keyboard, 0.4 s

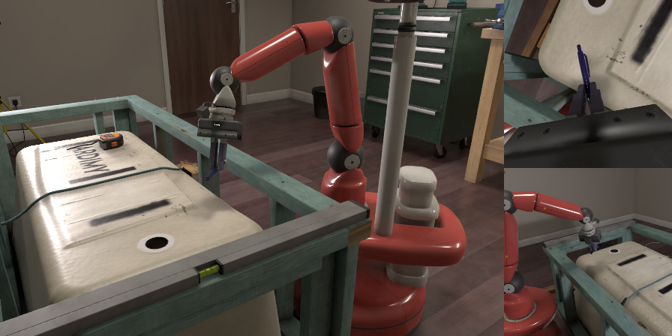R -99 405 1018, -11 94 -34, -96 -1 29, 10. Camera 1036, -1 38 93, 100 1 0

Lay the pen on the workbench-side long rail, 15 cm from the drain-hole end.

> d76 r2 s30 q17 x9
